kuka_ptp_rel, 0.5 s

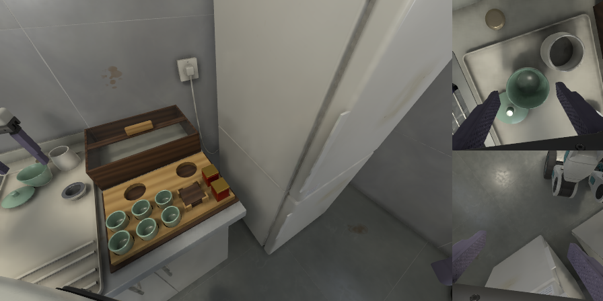R joints 6 109 19 135 121 -93 48, 270 -320 1000, 0 0 -100, 0 100 0, 128. L joints 68 89 -64 66 -92 94 13, 343 685 887, 0 0 -100, 58 -81 0, 88. Torso joints 300. Base. Camera 150 19 1273, 70 17 -69, 23 -97 0

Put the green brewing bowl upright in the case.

R: PTP_REL {A1 0.03, A2 -0.06, A3 -0.05, A4 0.00, A5 -0.04, A6 -0.03, A7 -0.01}
L: PTP_REL {A1 -4.45, A2 0.39, A3 -3.21, A4 0.93, A5 2.62, A6 -7.17, A7 0.60}
L: GRIP(47.6)
